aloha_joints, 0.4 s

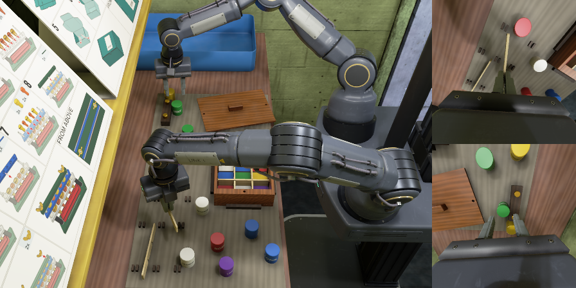R joints 14 53 23 61 -41 73 -84, 615 -263 115, 0 0 -100, 99 14 0, 41. L joints 5 50 17 69 -36 68 -44, 594 194 114, 1 0 -100, -91 -41 -1, 3. Torso joints 509. Base. Camera 453 840 1050, 2 -68 -73, -100 -2 0
[0.094, 0.877, 0.291, 1.210, -0.626, 1.179, -0.774, 0.03, 0.250, 0.923, 0.408, 1.063, -0.713, 1.278, -1.463, 0.37, 0.509, 0.000, 0.000, 0.000]

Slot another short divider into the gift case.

[-0.110, 0.738, 0.189, 1.569, -0.561, 1.009, -0.078, 0.00, 0.250, 0.923, 0.408, 1.063, -0.713, 1.277, -1.463, 0.37, 0.509, 0.000, 0.000, 0.000]
